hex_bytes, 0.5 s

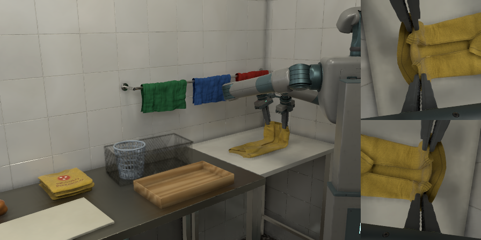R 642 579 2148, 10 96 26, 78 -24 58, 5. L 564 578 2251, 27 96 5, -78 24 -58, 5. Base. Camera 710, -1 24 97, 100 2 0

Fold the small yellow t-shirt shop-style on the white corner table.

7FF81880A7F8808800FFF7FE7E880D800800800FFF74E8B3800
